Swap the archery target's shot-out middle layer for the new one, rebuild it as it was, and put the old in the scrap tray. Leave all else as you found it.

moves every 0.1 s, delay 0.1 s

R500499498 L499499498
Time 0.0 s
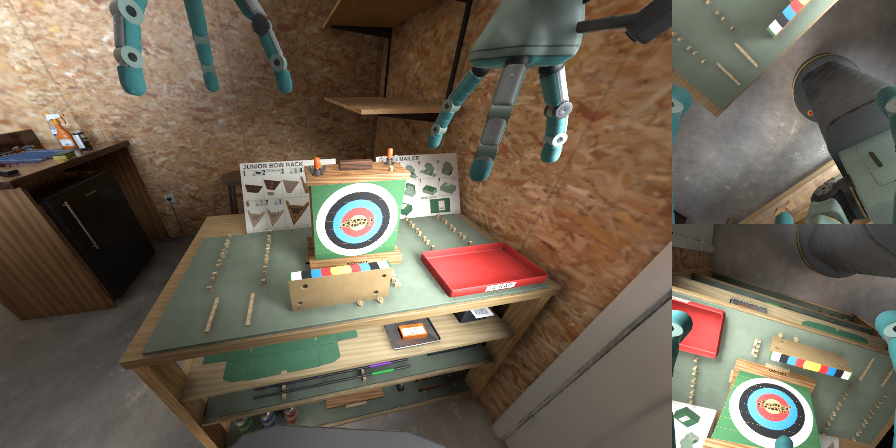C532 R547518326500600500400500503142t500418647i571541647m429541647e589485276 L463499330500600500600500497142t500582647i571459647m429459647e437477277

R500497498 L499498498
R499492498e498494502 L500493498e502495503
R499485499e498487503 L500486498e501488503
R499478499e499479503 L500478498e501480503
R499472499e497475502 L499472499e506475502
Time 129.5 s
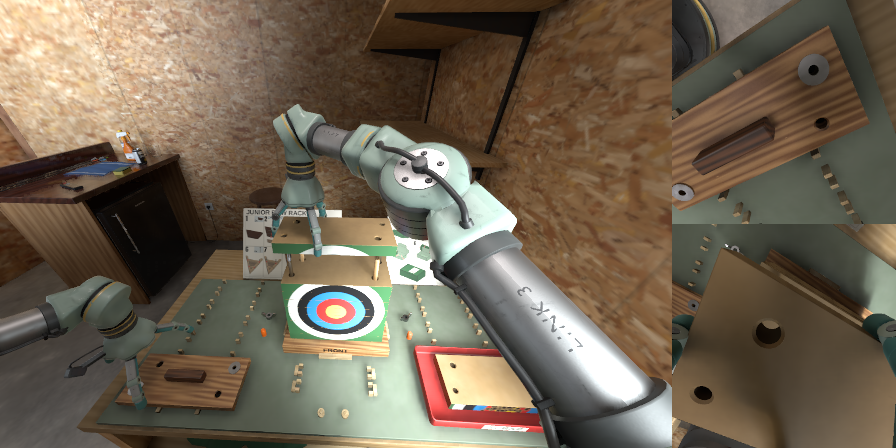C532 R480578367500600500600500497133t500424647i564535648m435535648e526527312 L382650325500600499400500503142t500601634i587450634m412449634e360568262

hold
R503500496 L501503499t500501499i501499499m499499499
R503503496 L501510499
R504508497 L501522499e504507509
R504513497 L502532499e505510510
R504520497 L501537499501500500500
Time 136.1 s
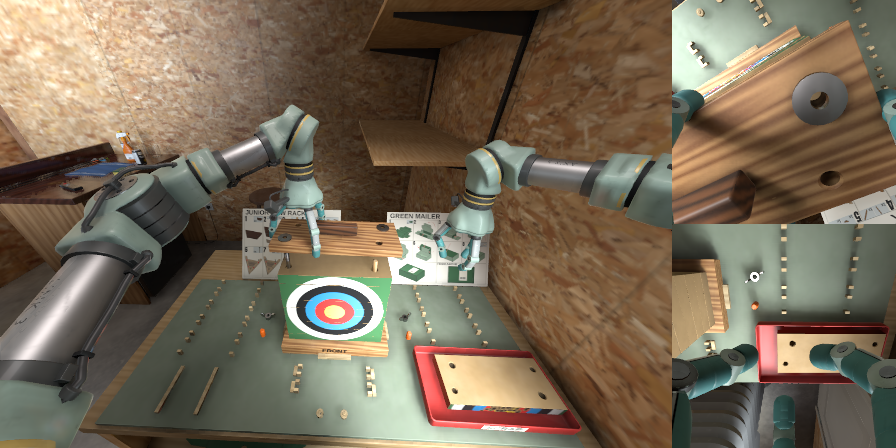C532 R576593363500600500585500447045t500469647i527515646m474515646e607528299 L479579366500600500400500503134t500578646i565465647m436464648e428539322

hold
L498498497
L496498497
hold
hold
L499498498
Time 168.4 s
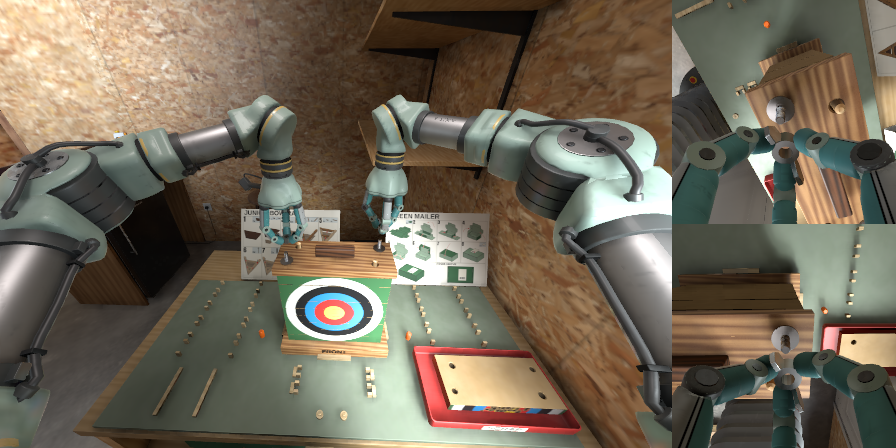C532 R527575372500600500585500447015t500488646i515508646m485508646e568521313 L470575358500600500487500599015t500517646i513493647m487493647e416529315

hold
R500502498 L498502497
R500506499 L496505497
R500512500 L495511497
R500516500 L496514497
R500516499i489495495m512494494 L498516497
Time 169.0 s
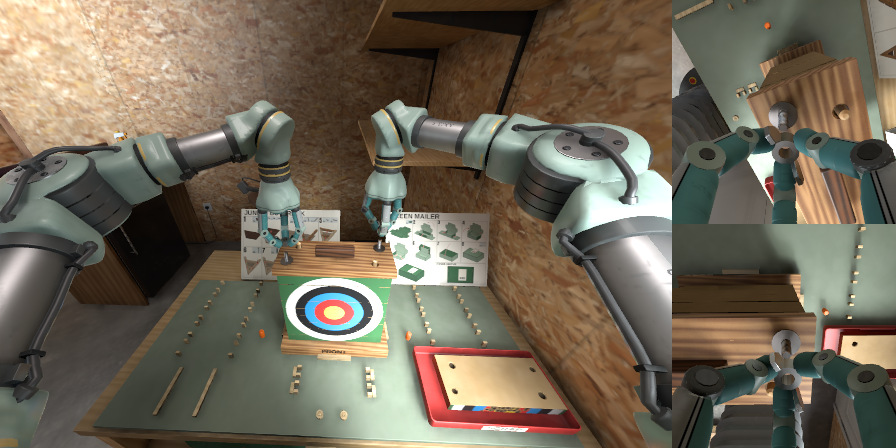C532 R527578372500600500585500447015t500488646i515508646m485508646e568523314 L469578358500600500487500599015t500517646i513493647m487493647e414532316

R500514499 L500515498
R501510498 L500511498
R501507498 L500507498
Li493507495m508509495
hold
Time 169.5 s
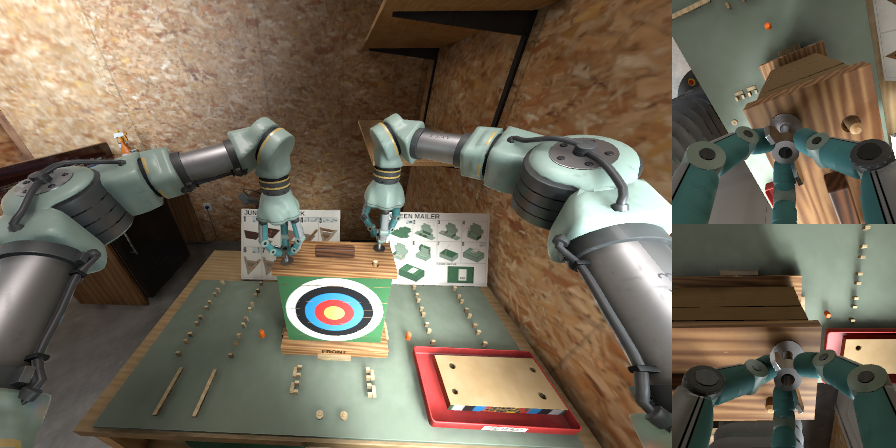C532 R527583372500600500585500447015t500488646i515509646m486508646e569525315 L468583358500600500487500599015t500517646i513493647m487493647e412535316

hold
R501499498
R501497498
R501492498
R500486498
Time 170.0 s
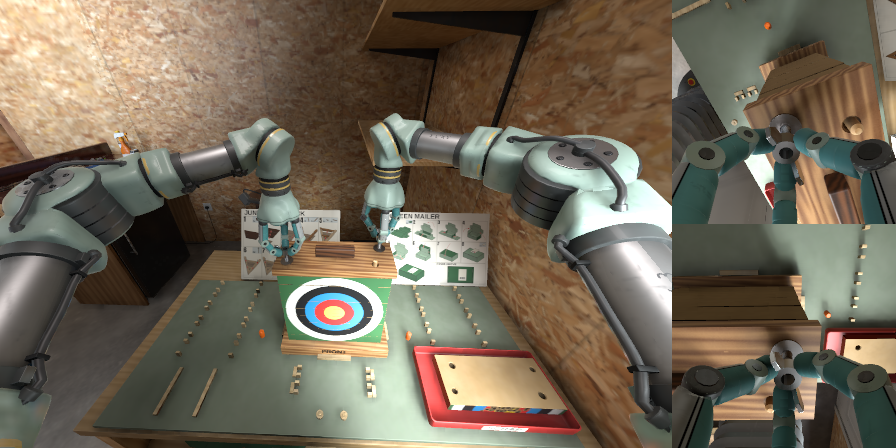C532 R527582372500600500585500447015t500488646i515509646m486508646e569525315 L468583358500600500487500599015t500517646i513493646m486493647e412535316

R500481498
R500481497
R501484497
R500488498
R500493498 L501499498
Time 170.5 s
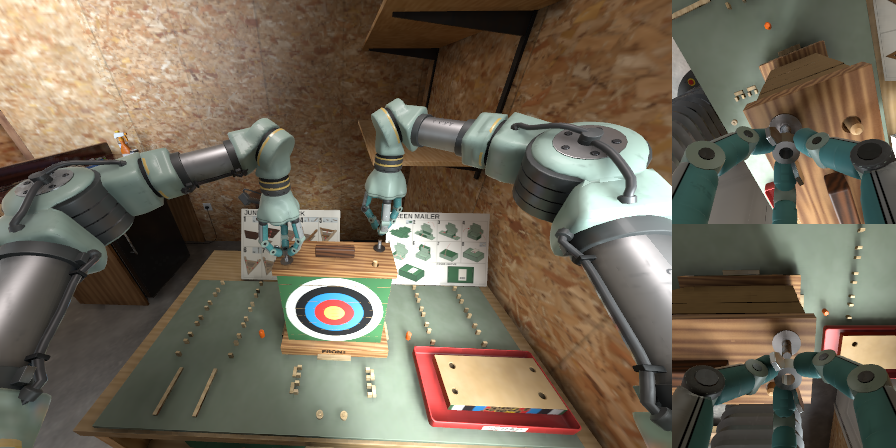C532 R527575372500600500585500447015t500488646i515509646m486509646e567521314 L468583358500600500487500599015t500517646i513493646m486493647e412535316

hold
hold
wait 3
R502499497
R503499496
hold
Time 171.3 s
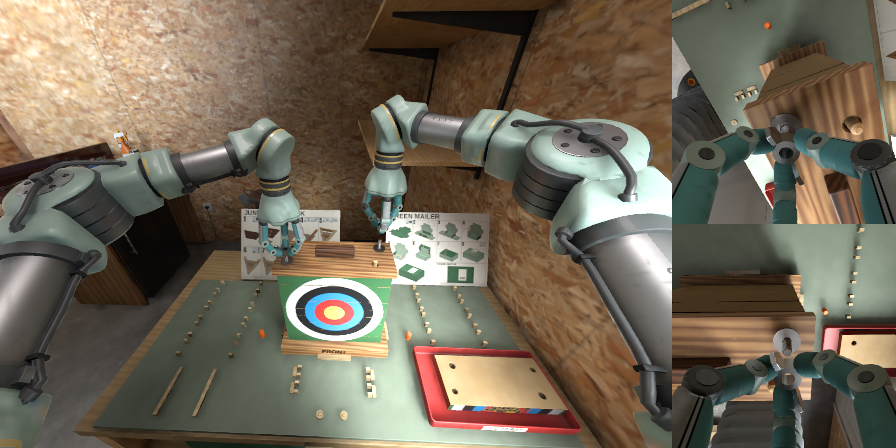C532 R527575372500600500585500447015t500488646i515509646m486509646e567521313 L468583357500600500487500599015t500517646i513493646m486493647e412535316

hold
Li494506497
R501499498
hold
hold
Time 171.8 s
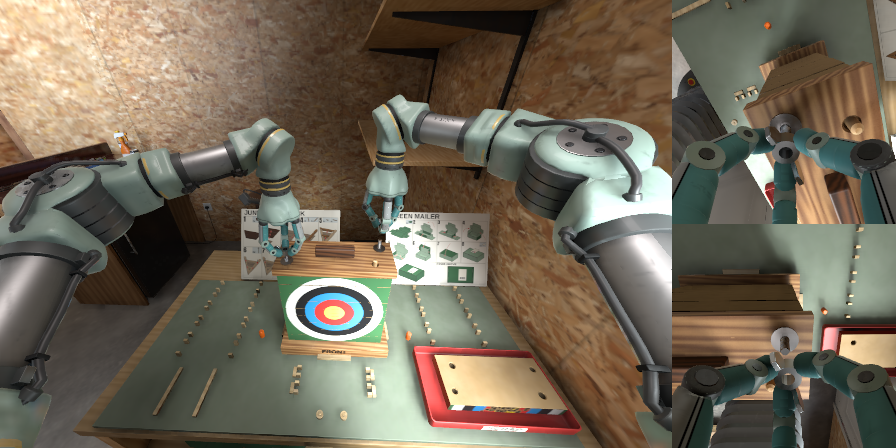C532 R527575372500600500585500447015t500488646i515509646m486509646e568521313 L468583357500600500487500599015t500517646i513493647m486493647e412535316

R501502497
R501506497
R501512497
R501516497
R501516498
R500514498
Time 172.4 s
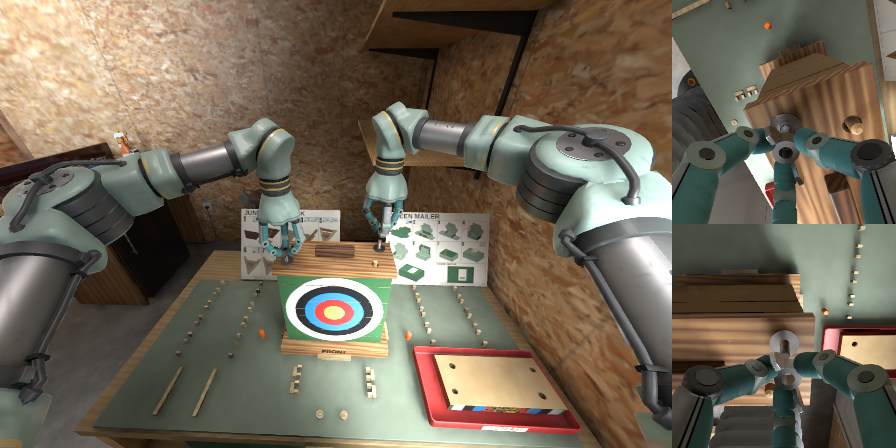C532 R528579372500600500585500447015t500488646i515509646m486509646e570523314 L468583358500600500487500599015t500517646i513493647m486493647e412535316

R500510498
R500507498
hold
Rt500507497i490493495
hold
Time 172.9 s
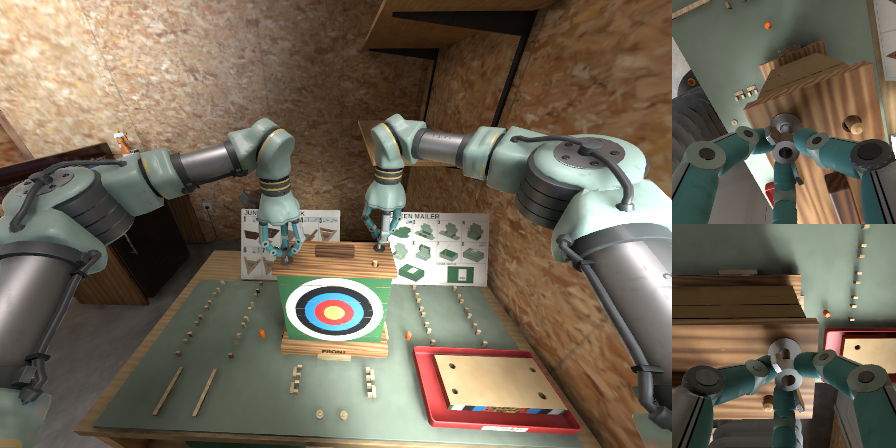C532 R528583372500600500585500447014t500488646i515509646m486509646e570525315 L468583358500600500487500599015t500517646i513493647m486493647e412535316

hold
R501499498
R501497498
R501492498
R500487498
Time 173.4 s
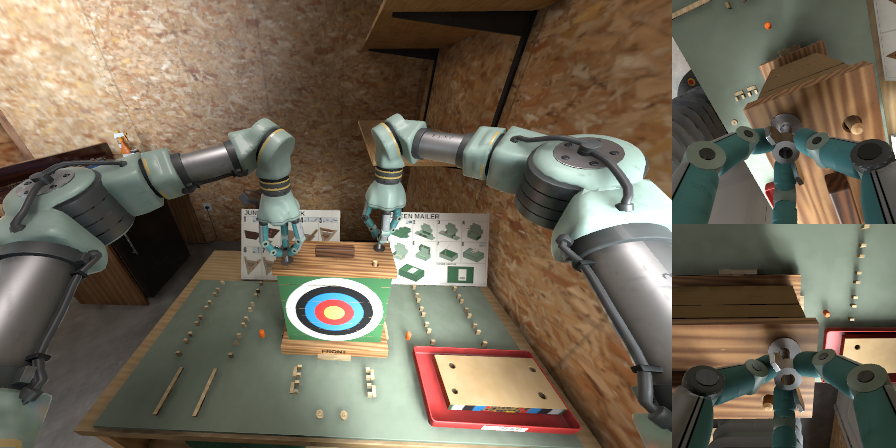C532 R528582372500600500585500447015t500487646i515508646m486509646e570524315 L468583358500600500487500599015t500517646i513493647m486493647e412535316

R500481497i489495495m511493494
R500481497
R500483497
R500488498
R501493498
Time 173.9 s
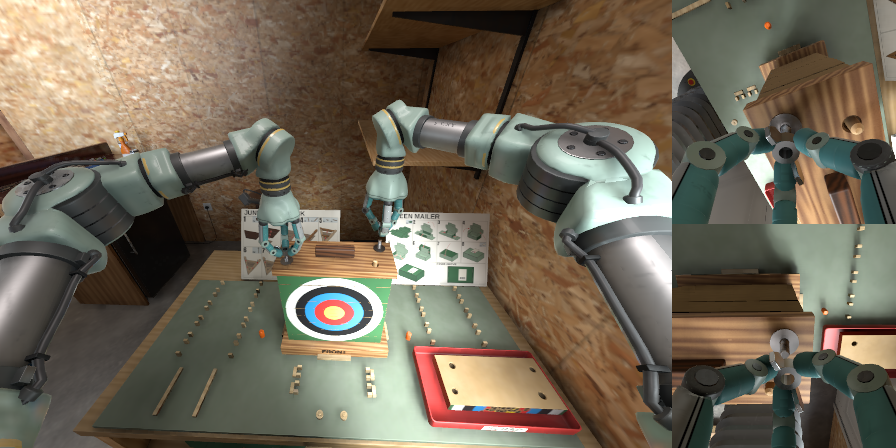C532 R527576372500600500585500447015t500487646i515508646m485508646e568521313 L468583357500600500487500599015t500517646i513493647m486493647e412535316

hold
hold
hold
R500502498
R500506499
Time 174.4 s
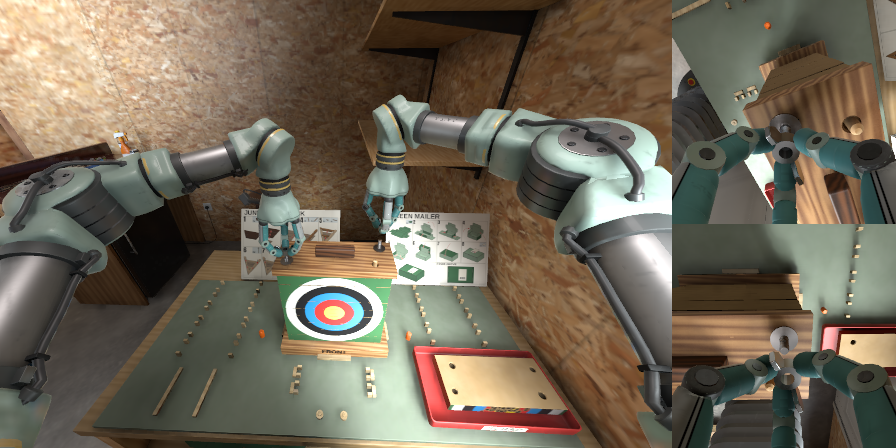C532 R528575372500600500585500447015t500487646i515508646m485508646e568520313 L468583357500600500487500599015t500517646i513493647m486493647e412535316

R501512500
R501516500
R501517499
R501514498
R501510498
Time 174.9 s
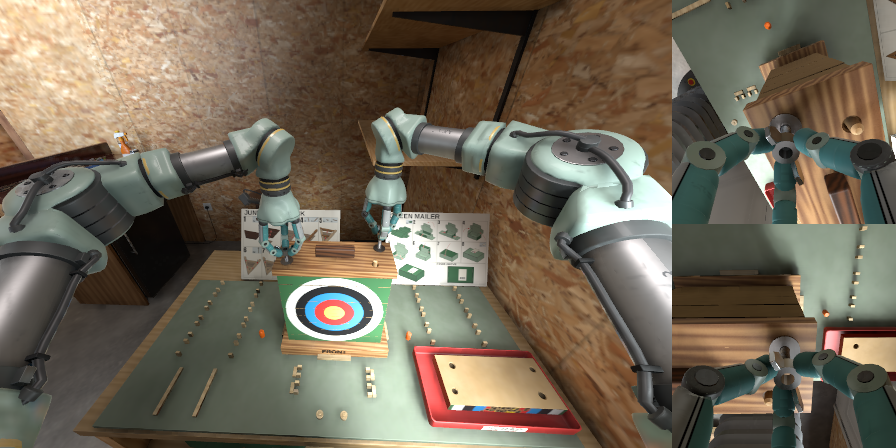C532 R528581372500600500585500447015t500487646i515508646m485508646e569523314 L468583358500600500487500599015t500517646i513493647m486493647e412535316

R501506498
hold
R500502498
hold
hold
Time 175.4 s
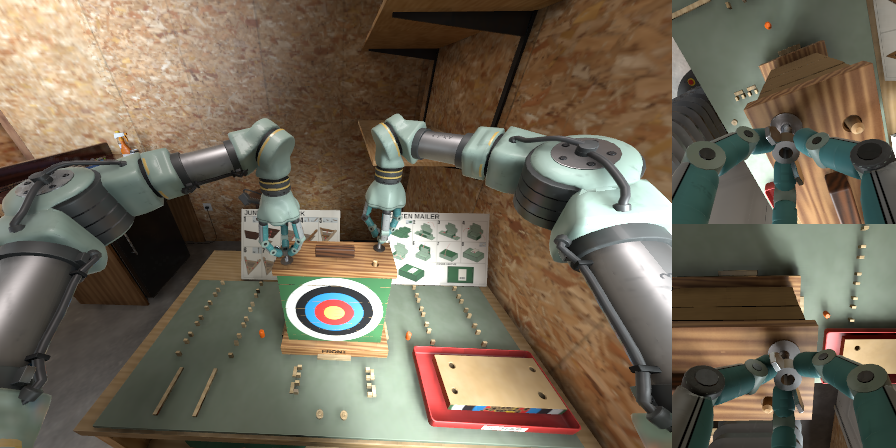C532 R528583373500600500585500447015t500487646i515508646m486508646e570525315 L468583358500600500487500599015t500517646i513493647m486493647e412535316

R500499498
R500497498
R500492498
R500486498
R501481498
R501481497
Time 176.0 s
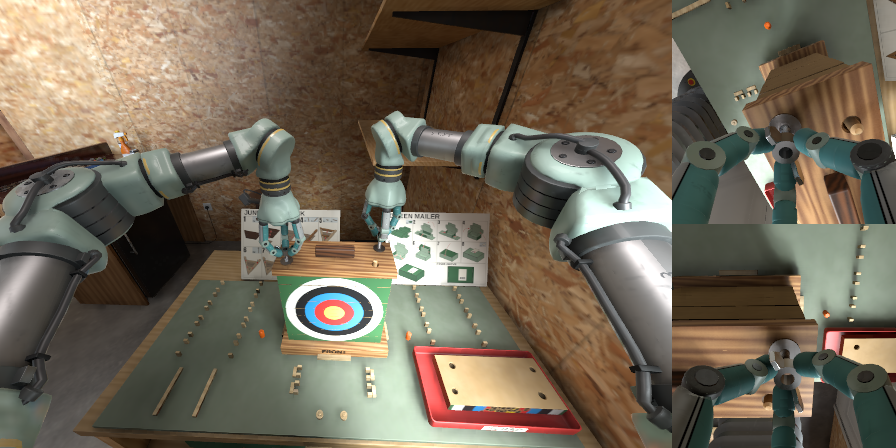C532 R528580372500600500585500447015t500487646i515508646m486508646e569523314 L468583357500600500487500599015t500517646i513493647m486493647e412535316

R501484497
R500488497
R500493498
hold
hold
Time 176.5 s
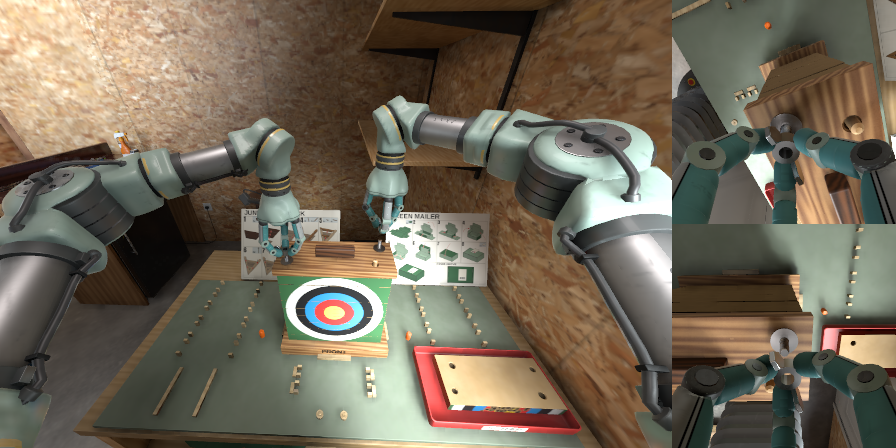C532 R528575372500600500585500447015t500487646i515508646m486508646e567521314 L468583358500600500487500599015t500517646i513493647m486493647e412535316

hold
hold
R500502497
R499506497
R499512498
R499516498
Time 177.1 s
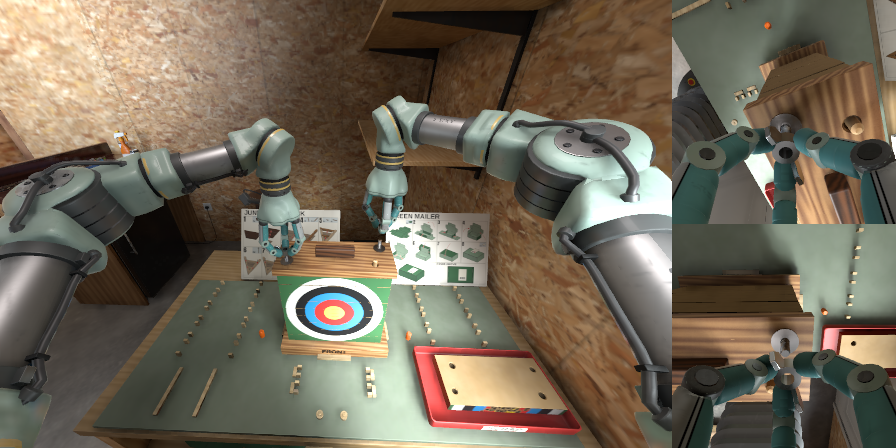C532 R527575372500600500585500447015t500487646i515508646m486508646e568521314 L468583357500600500487500599015t500517646i513493647m486493647e412535316

R500517498 Lt499489495i494507496m509508495
R501514498
R501510498
R501507498
hold
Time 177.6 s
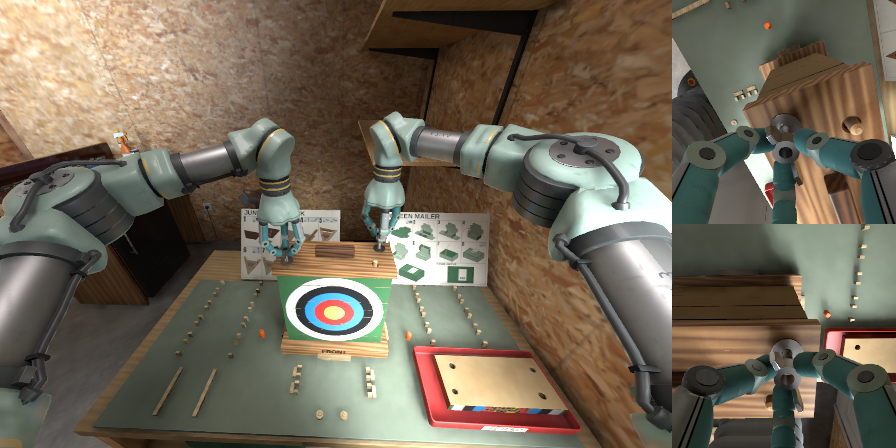C532 R527582372500600500585500447015t500487646i515508646m486508646e569525315 L468583357500600500487500599015t500517646i513493647m487493647e412535316

hold
hold
Rm510495495
hold
hold
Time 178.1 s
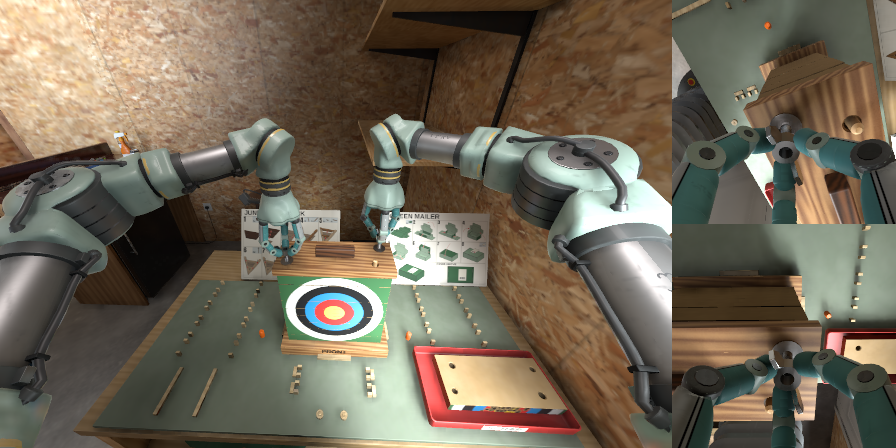C532 R527583373500600500585500447015t500487646i515508646m486508646e569525315 L468583358500600500487500599015t500517646i513493647m487493647e412535316

R501499497
R501496497
R501491497
R501486498
R500482498 Li493506496
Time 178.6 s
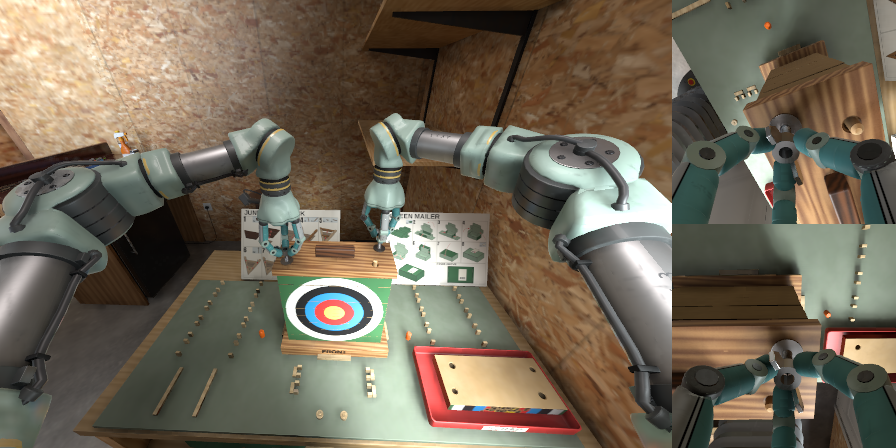C532 R527581372500600500585500447015t500487646i515508646m486508646e569524314 L468583358500600500487500599015t500517646i513493647m487493647e412535316

R500481498
R500484498
R501488498
hold
R501496498
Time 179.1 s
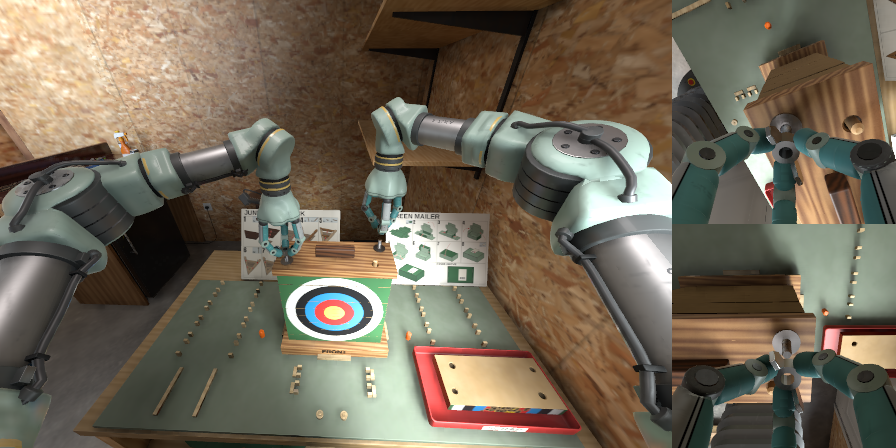C532 R527575372500600500585500447015t500487646i515508646m486508646e567521314 L468583358500600500487500599015t500517646i513493647m487493647e412535316

R500498498
hold
hold
R500502497
R501506497
R501512497
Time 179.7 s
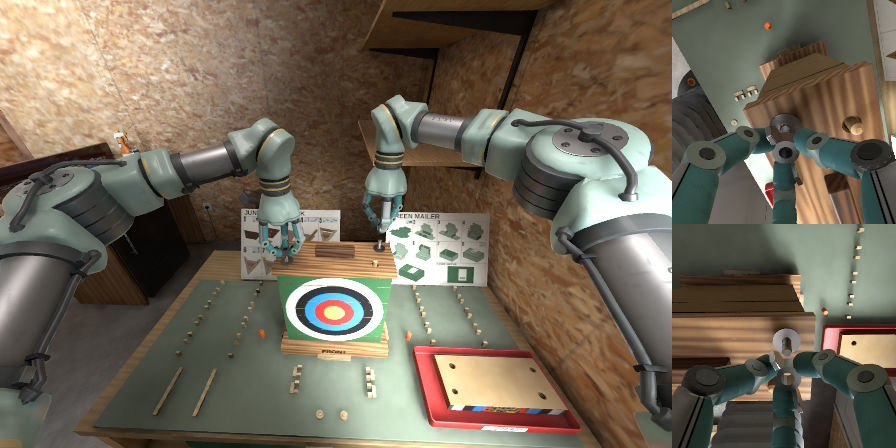C532 R527575372500600500585500447015t500487646i515508646m486508646e567521314 L468583357500600500487500599015t500517646i513493647m487493647e412535316

R501516497
R501517497
R501514497
R501510498 Li493505496m508509494
R501506498
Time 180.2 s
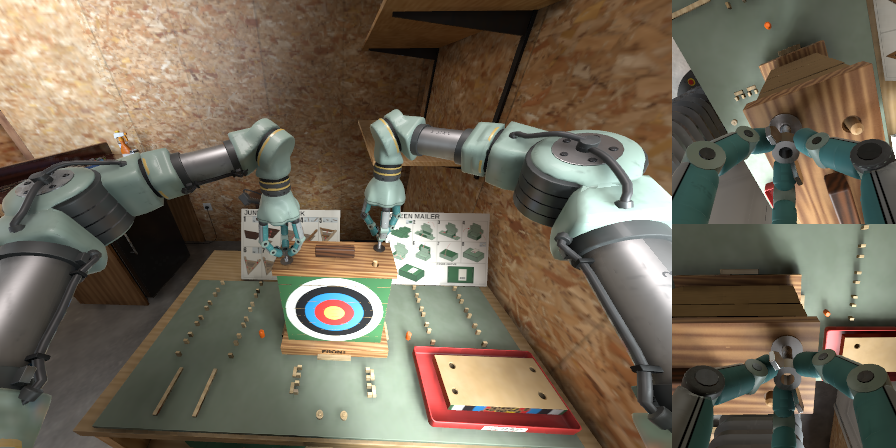C532 R527581372500600500585500447015t500487646i515508646m486508646e569524314 L468583357500600500487500599015t500517646i513493647m487493647e412535316

R500503498
hold
hold
hold
hold
R501500498 L500500499
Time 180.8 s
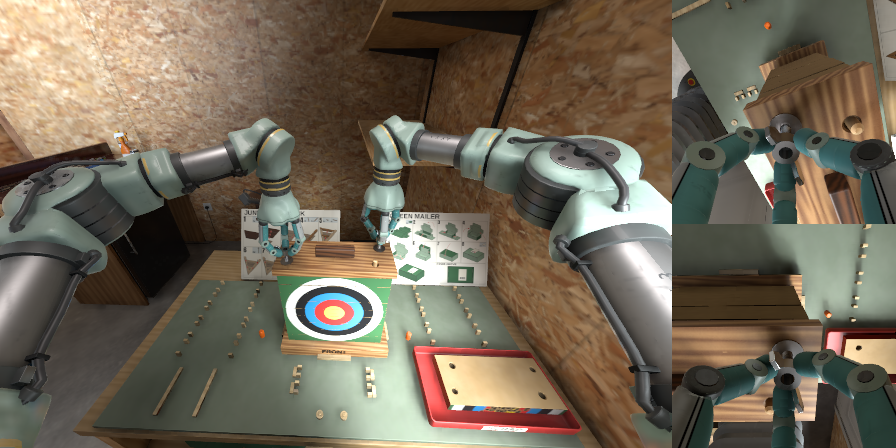C532 R527583372500600500585500447015t500487646i515508646m486508646e570525315 L468583357500600500487500599015t500517646i513493647m486493646e412535316

R501503498 L500503499
R501506498 L500506498
R501509498 L501508498
R501508498 L501508498
R501506498t500506497i492495496m507496497 L501506499t500492496i495504497m506507496
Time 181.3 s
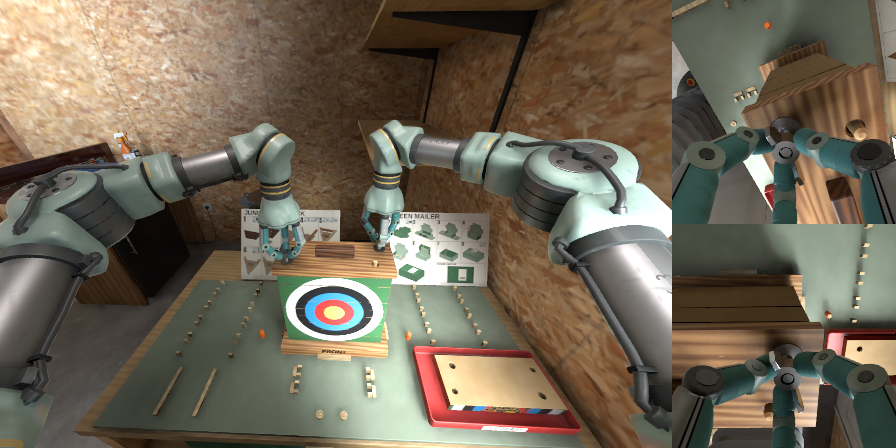C532 R527586372500600500585500447015t500487646i515508646m486508646e570527315 L468586358500600500487500599015t500517646i513493647m486493646e412537316

Rt500502499i497498499m503498499 Lt500497499i498502499m502502499
R501500497t500499500i501500500m499500500 Lt500501500i501500500m499500500
R502498496t500498500i502501500m498501500 Lt500502500i502499500m498499500
R503497496t500500499i500500499m500500499 L500497497t500500499i501500500m500500499
R504497495t500499500i501501500m500501500 L501497496t500501500i501500500m499500500
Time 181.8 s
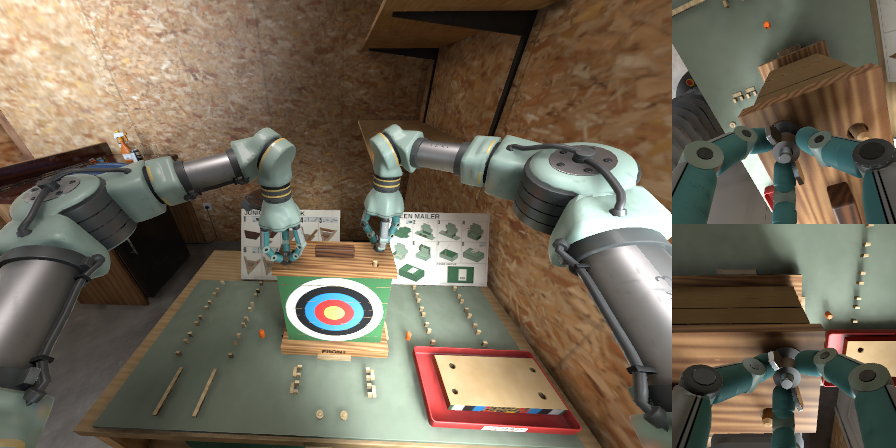C532 R527587372500600500585500447019t500485647i517509647m484509646e571527315 L468587358500600500487500599019t500519647i514492647m485492647e412538316

R505497495t500497500i503502500m497502500 L501497495t500504500i503498500m497498500
R506497494t500485499i512508500m489507500 L501497494t500514500i512493500m487493500
R506497494t500492499i503503500m496502500 L501497494t500505500i505497500m496497500
R505498495t500487499i508505500m491505501 L502497493t500508500i509494500m492495500
R505498496t500495500i504502500m495503501 L502497493t500502500i504497500m497497500
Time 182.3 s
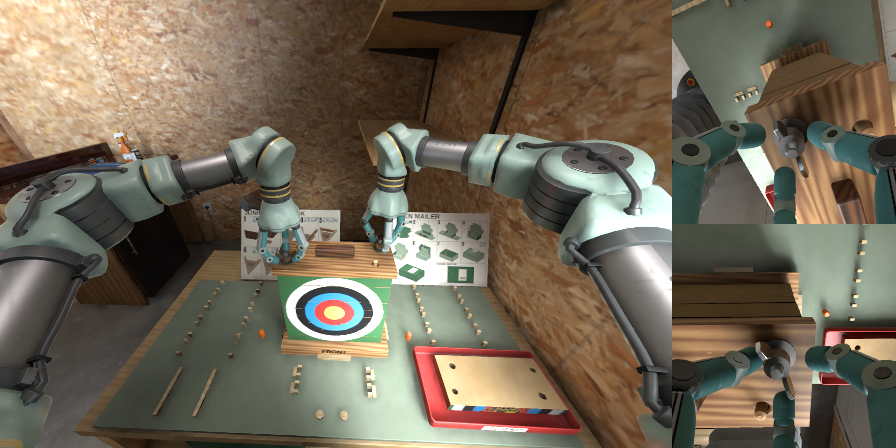C532 R529586370500600500585500447038t500472646i523514647m477513646e574526315 L468586356500600500486500599037t500528647i522487647m477487647e411537316

R505498496t500490500i511506500m488507500 L501497494t500511500i511494500m490494500
R505497497i507504500m493504500 L502497494t500508500
R508498502500498500500i505503500m495503500 L508498495
R513498507500496500500 L516499493500499500500m497498500
R523499507500494500500 L521499486500498500500
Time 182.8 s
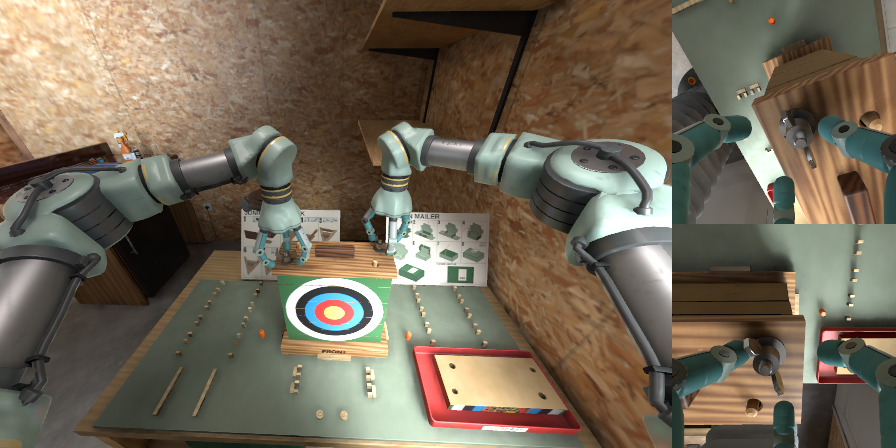C532 R532586370500600500585500448059t500462646i532519647m468519647e575526314 L470586354500600500486500599059t500538647i532482647m468482647e411537316

R532499502500492500500 L520499476
R532500486500491500500 L506499467500497500500
R523499471501490500500t500502500 L489499465500497500500t500499500
R500499464501489500500t500503500 L471499479500497500500
R478498470500489500500t500504500 L463499499500497500500t500495499
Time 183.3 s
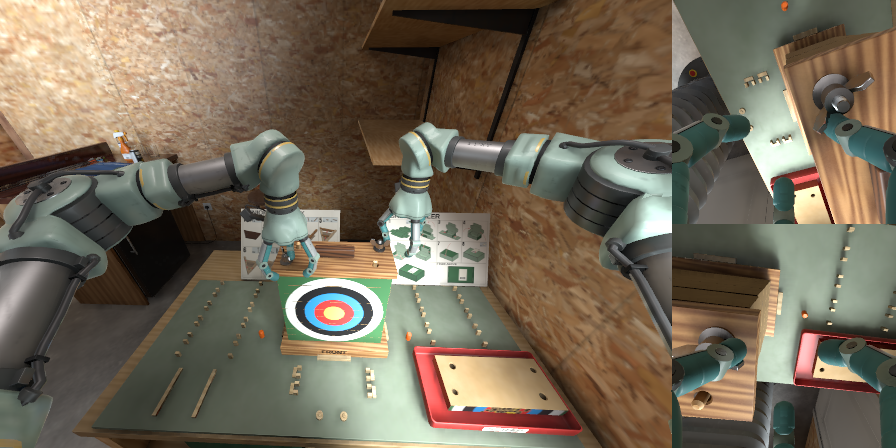C532 R542586366500600500591500459061t500460647i533519647m467519647e584525310 L473586343500600500483500598061t500541647i533481647m467481647e410538315

R463498491499489500500 L472499523500497500500
R461499515499489500500 L489500538500496500500
R478501535500489500500 L516501535500497500500
R501502543500489500500t500497500 L535501520500497500500t500504501
R527501533500489500500 L539500492500497500500
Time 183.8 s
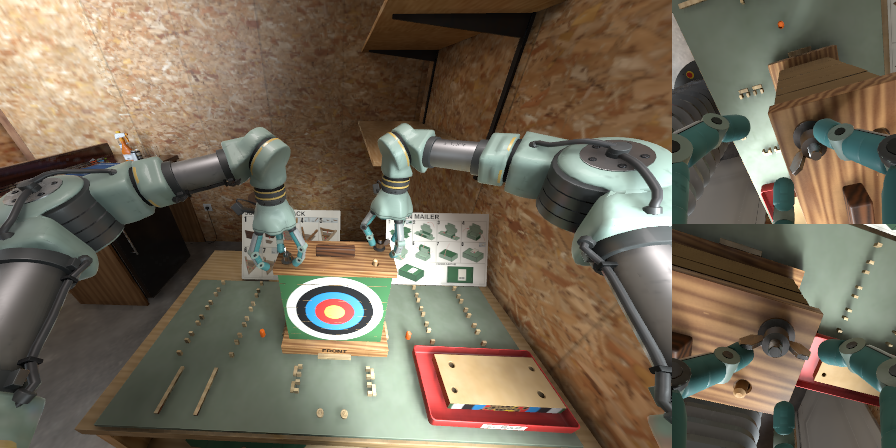C532 R532586372500600500597500477058t500465646i533519647m467519647e575526315 L470586355500600500478500597058t500535646i533481647m467481647e413537317

R540499513501489501500t500497500 L531499470500497500500t500504501
R539498486501489501500 L506498459501497500500
R525497467501489500500 L482497462501497500500e473509491
R498497462500489500500 L465498484500497500500t500497499
R475498470500489499500t500503500 L462499509499497500500t500496499
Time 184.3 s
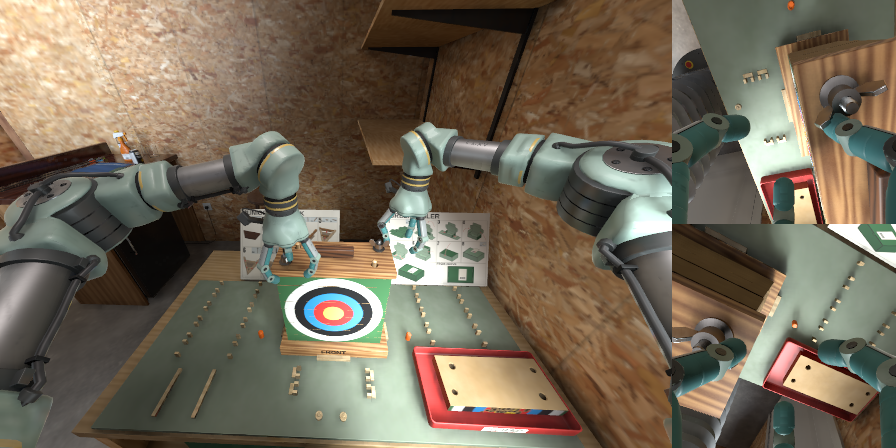C532 R542586368500600500600500494060t500461647i533519647m467519647e584525310 L470586342500600501473499596061t500540647i533481647m467481647e406539314

R461500493500489500500 L477500532499497500500
R461501517500489500500 L499501541500497500500
R478501536499489500500 L525501530500497500500
R500501542499489500500t500497500 L540501510500497500500
R525500531500489500500 L537499482500497500500t500503501
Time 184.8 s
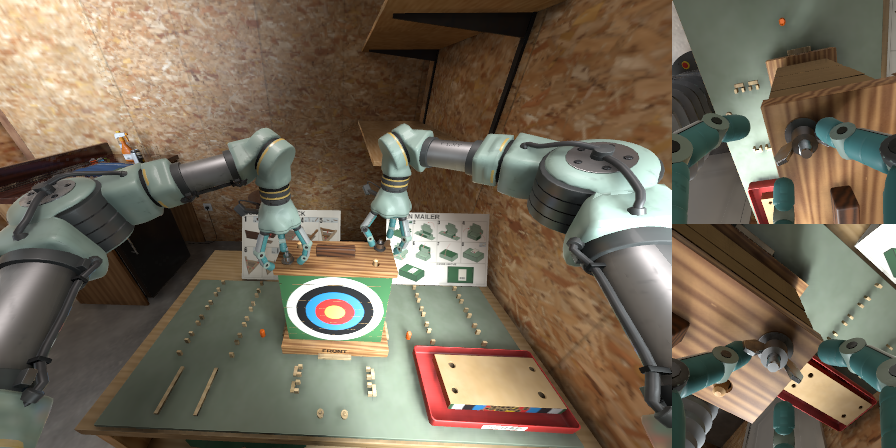C532 R532587375500600499599500511059t500463647i533519647m467519647e572527316 L473587355500600499469501595059t500537646i533481647m467481647e415539318

R539499512501489500500 L522498463501497500500
R538498486501489500500 L496497459501497500500
R524497468501490500500t500502500 L474498469500497500500
R498498462501490500500t500503500 L463498494500497500500t500496499
R475498470500489500500t500503500 L466499518499497500500
